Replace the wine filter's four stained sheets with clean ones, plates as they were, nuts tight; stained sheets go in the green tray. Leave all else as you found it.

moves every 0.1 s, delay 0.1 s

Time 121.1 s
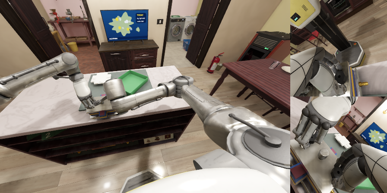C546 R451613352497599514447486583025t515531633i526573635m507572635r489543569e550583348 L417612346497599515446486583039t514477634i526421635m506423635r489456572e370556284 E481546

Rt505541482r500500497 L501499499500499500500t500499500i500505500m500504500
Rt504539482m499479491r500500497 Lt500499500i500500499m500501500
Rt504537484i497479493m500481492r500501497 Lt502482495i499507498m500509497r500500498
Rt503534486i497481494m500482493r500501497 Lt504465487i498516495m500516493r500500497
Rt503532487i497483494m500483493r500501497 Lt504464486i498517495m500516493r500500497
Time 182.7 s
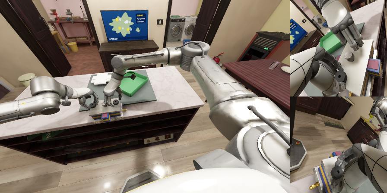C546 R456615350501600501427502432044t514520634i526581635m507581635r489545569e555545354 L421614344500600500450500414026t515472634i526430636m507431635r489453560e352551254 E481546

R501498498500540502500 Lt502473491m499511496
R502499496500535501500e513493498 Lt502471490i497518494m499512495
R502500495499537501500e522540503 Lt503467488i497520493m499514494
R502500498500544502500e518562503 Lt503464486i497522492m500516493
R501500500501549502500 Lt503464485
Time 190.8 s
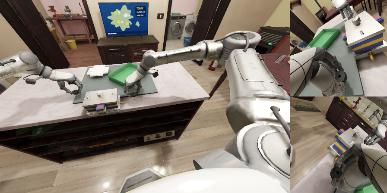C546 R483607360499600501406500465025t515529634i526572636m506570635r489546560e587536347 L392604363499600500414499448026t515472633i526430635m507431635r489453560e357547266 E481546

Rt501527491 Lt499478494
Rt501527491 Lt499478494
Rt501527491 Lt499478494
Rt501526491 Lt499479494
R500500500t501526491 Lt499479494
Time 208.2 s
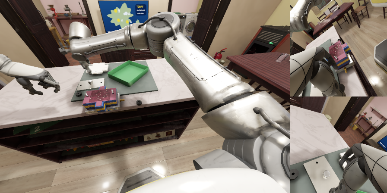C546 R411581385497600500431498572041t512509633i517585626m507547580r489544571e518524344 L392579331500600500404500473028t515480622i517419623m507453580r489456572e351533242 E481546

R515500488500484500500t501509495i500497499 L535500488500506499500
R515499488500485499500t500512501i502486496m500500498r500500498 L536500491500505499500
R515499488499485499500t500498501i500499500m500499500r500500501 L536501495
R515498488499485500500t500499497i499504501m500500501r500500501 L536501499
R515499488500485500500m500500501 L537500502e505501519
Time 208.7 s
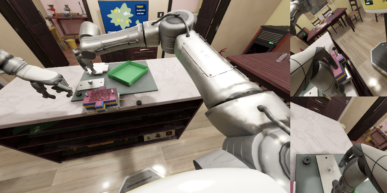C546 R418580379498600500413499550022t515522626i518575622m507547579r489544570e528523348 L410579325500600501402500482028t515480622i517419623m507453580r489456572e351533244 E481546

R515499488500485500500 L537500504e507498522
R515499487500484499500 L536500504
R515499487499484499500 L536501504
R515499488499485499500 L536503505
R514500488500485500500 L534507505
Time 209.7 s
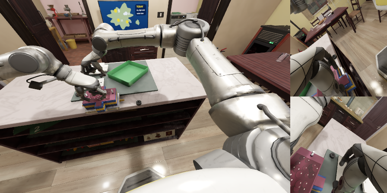C546 R431581367500600500400500496028t515520622i516581624m507547580r489544571e542528351 L441589330500600500402500482028t515480622i517419623m507453580r489456572e357537263 E481546

R512520490499491500500e506517504
R509526493e502518504
R505527496
R502518498500500500500
R501506499
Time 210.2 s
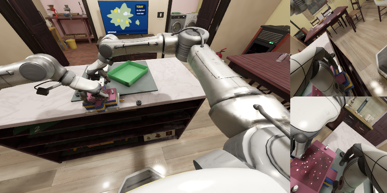C546 R435592363500600500402500482028t515520622i516581624m507547580r489544571e546535353 L441594330501600500402501482028t515480622i517419623m507453580r489456572e357539264 E481546

hold
hold
R501506498 L502506500
R500513498 L502513501
R500517498 L501516501
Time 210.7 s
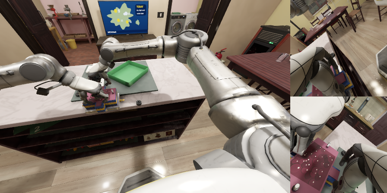C546 R435595363500600500402500482028t515520622i516581624m507547580r489544571e546536353 L442595330501600500402501482028t515480622i517419623m507453580r489456572e357539264 E481546

R501514499t500502500i500498500 L501514500t501498500i500501500
R502508499t501506500i501495500 L501508499500501500500t501495500i500505500
Rt501509500i501492500 Lt501495500
Ri501490500 Lt501496500i501505500
R501499499t500504499i501495498 Lt500496499i501504499r500500499
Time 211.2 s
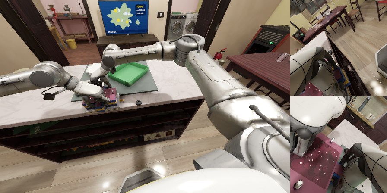C546 R435601363500600500402500482021t515525622i517577624m507547580r489544571e546540354 L442601330501600500402501483023t515476622i517423623m507453580r489456572e357543264 E481546

Rt501516495i503484493m500500497r500500497 Lt501484496i502515495m500500497r500500497
Rt502528490i505474487 Lt502474492i504524489r500500497
Rt503531488i506471485m500500496r500500497 L502499499t502475492m500500496r500500497
Rt503532488i506470485m500500497r500500497 Lt502477493i504523491m500500497r500500497
Rt503532488m500500497r500500497 Lt501480494i503520492m500500497r500500497
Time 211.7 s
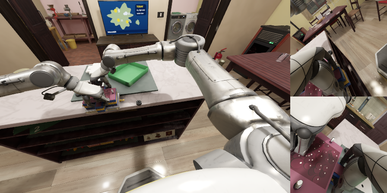C546 R435601363500600500402500482018t516526622i517574623m507547576r489544568e546540354 L442601330501600500402501482019t516474622i517425623m507453576r489456568e357543264 E481546

Rt503532488m500500497r500500497 Lt501482496i503518494m500500497r500500497
R501498498t503532488m500500497r500501497 Lt501484496i503516495m500500497r500499497
Rt503532488m500500497r500501497 Lt501485496i502514495m500500497r500499497
Rt503532488m500500497r500501497 Lt501486497i502513496m500500497r500499497
Rt503532488m500500497 Lt501487497i502512496m500500497
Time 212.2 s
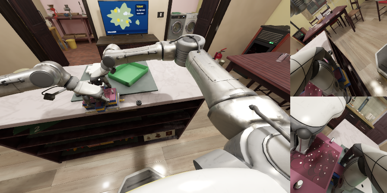C546 R435601363500600500402500482018t516526622i517574623m507547571r489545563e546540354 L442601330501600500402501482020t516474622i517425623m507453571r489455563e357543264 E481546

Rt503532488m500501497r500501498 Lt501488497i502511496m500499497r500499498
Rt503532488 Lt501489497
R501494499t503532488m500501499r500501499 L502495499500499500500t501489498i502510497m500499499r500498499
R501487500501499500500t503532488 L502488500501499500500t501489498
R501478500t503532488 L502480501501499500500t501488497i502511496
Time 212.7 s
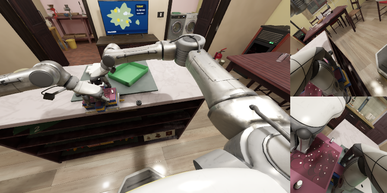C546 R435600363500600500402500482019t516526622i517574623m507548568r489546560e546539353 L442600330501600500402501481021t515475622i518425623m507452568r489453560e357542264 E481546

R501472499t503532489e497485498 L502473500t501488497i501511496
R501468499t503532489 L501469500t501489497
R501467499t503532488 L501466499
R509471501t503532488 L509471502t501489498
R523480505t503532488 L523480506t501488497e512490519
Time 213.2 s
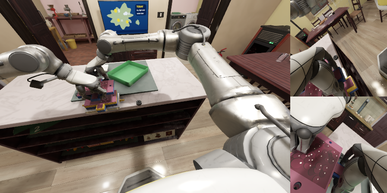C546 R435585363500600501402500481018t516526622i517574623m507548568r489546560e546532353 L442585330501600501402501481021t516475622i517425623m507452568r489453560e357536264 E481546

R537489510t503532488 L537490510t501488497e519494531
R548495513t503532488 L548496513t501488497e524496537
R553498514t503532488e542501498 L553498514t501488497
R553500514t503532488e541502496 L553499514t501488497
R552499514t503532488e540503494 L552498514t501488497
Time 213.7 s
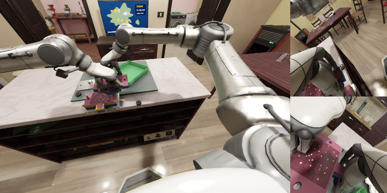C546 R457582369500600501402500481018t516526622i517574623m507548568r489546560e563530352 L463581336501600500402501481021t516475622i517425623m507452568r489453560e367532278 E481546

R552500513t503532488e540504492 L552499513t501488497
R552499513t503532488e537504491 L552499514t501488497
R552499514t503532488e535504490 L552498514t501488497
R551498514t503532488e532503489 L552499514t501488497
R551498513t503532488e530502488 L551498513t501488497
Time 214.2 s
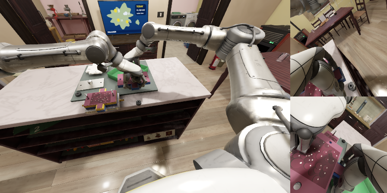C546 R484582377499600501402499481018t516526622i517574623m507548568r489546560e585531347 L491581344500600500402500481021t516475622i517425623m507452568r489453560e387531297 E481546

R551499513t503532488e529503487 L551498513t501488497
R551499513t503532488e527504487 L551498513t501488497
R551499514t503532488e524502487 L551499514t501488497
R551499514t503532488e522501487 L551499514t501488497
R551498513t503532488e520501487 L551498513t501488497
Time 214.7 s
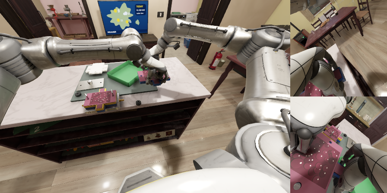C546 R511582385499600501402499481018t516526622i517574623m507548568r489546560e602532338 L518581352500600500402500481021t516475622i517425623m507452568r489453560e411530310 E481546

R551498513t503532488e518502488 L550498513501500500500t501488497
R550500513t503532488e515504490 L550499513t501488497
R550502513t503532488e513503491 L550501513t501488497
R544511511t503532488e510505493 L544511511t501488497
R532524508t503532488 L532524508t501488497
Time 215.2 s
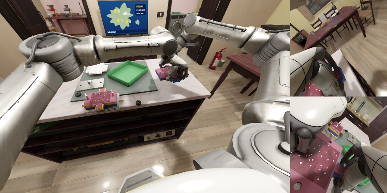C546 R538583393499600500402499481018t516526622i517574623m507548568r489546560e612533331 L545582360500600500402500481021t516475622i517425623m507452568r489453560e439531315 E481546

R517536504t503532488 L518536505t501488497
R505542501t503532488 L506542502t501488497
R499544499t503532488 L500544499t501488497
R498544498t503532488e496517506 L498543498t501488497e502526502
R499538498t503532488 L499538498t501488498e504521501
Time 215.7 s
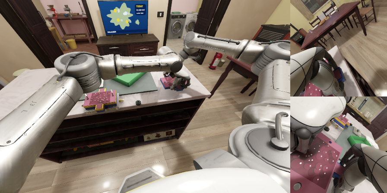C546 R545603395500600500402500481018t516526622i517574623m507548568r489546560e615539330 L552603362500600500402500481021t516475622i517425623m507452568r489453560e450543316 E481546

R499529498t503532488 L500530498
R498521497t503532488 L499521498
R498514498t503532488 L499514498e506507500
R499509498t501517495i503484494 L499508498t501494499i501506499e504501499
Rt500501500i500499500 L499502499t500500499i500501500
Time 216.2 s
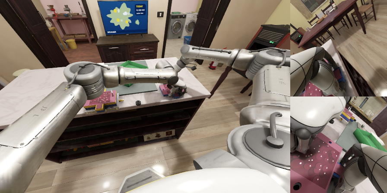C546 R545617395500600500402500481019t516526622i517574623m507548568r489546560e614545331 L552616362500600500402500481021t515475622i517425623m507452568r489453560e451550316 E481546

Rt500499500i500500501 Lt500501500i500499500
Ri500501500
Rt500501500i500501500 Lt500501500i500499500
Rt500501500i500502500 Li500499500
Rt499496500i499505500m500500501r500500501 Lt499504500i499495500m500500501
Rt499495500i499507501m500499506r500498505 Li499494500m500501506r500502505
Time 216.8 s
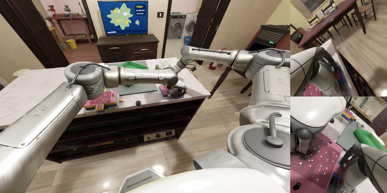C546 R545618395500600500402500482022t515523622i517576623m507548568r489546560e614546331 L552617362501600501402501481025t515478622i517423624m507452568r489453560e451550317 E481546

Rt499495500i499507501m500498508r500499506 Lt500502500i499494500
Rt499496500i499506501m500499508r500499506 Lm500500507r500501506
Ri499505501m500500506r500499506 Li500500499m500500506r500501506
Rt500498501 L500500498500501500500i500501500m500500505e504497500
Ri499504502m500500502r500499503 Li500502500r500501503
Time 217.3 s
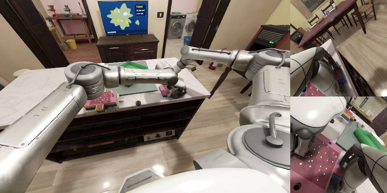C546 R545617395500600500402500481029t514518622i517582623m507547579r489544569e614546331 L552617362501600500402501481029t515480622i516417623m507453578r489456569e451550317 E481546

Rt500502501i500500501 L499499499500500500500
R499495499t501507499i501495499m500500498r500500498 L499496499t500498500i500503500
R499486499t500510498i501491498m500500496r500500497 L499489499t500494499i501506499m500500498r500500498
R499474499t500499500i500501500m500500501r500500501 L499484499t501486497i502514496m500500496r500500497
R499466498e499486500 L498484499t502475493i504523491r500500497
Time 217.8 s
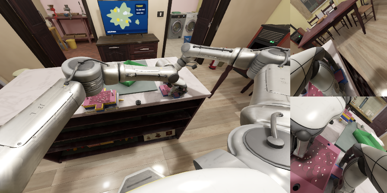C546 R545613395500600500402500481019t516525621i517576622m507547577r489543569e614544331 L552613362500600500402501482023t515476622i517423623m507453578r489456569e451547316 E481546

R510467500t499495501 L498488499501500499500t500502501i500498502m500500503r500500503
R529474505 L498492501502500498500t499507503i499493505
R545483508 L497497502503500498500t499507503i499493505r500500503
R552488509 L498497503503500498500t500499501i500501501
R554492505 L497497502
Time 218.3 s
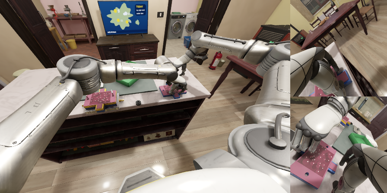C546 R558601397500600501402500481028t515520622i517582623m507547580r489543571e618539327 L551610364503600503402503482014t516471622i518428624m507453580r489456572e449545317 E481546

R554493499e508496492 L498498500501500499500
R554495493
R553497486 L499499498
R548499483
R539499484
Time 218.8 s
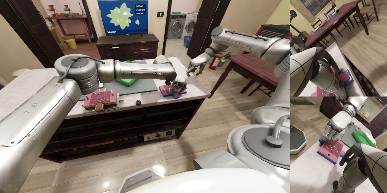C546 R587598395499600501402500481028t515520622i517582623m507547580r489543571e625536319 L551609364504600505402505482012t516469622i518429624m507453580r489456572e448545317 E481546

R525499489
R510499494
R501499498
hold
hold
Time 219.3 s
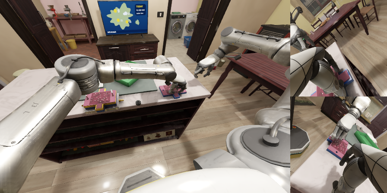C546 R596598391500600500402500481028t515520622i517582623m507547580r489543571e628535314 L550609364504600505402505482012t516469622i518429624m507453580r489456572e448545317 E481546

hold
hold
R498499498 L498499498
hold
hold
R499498499
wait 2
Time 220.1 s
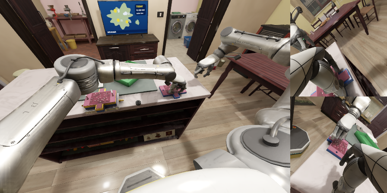C546 R596598391500600500402500481028t515520622i517582623m507547580r489543571e628535314 L550609364504600505402505482012t516469622i518429624m507453580r489456572e447545317 E481546

L500503498
L500507497
L500508497
L500505498
L499504499
L499504499
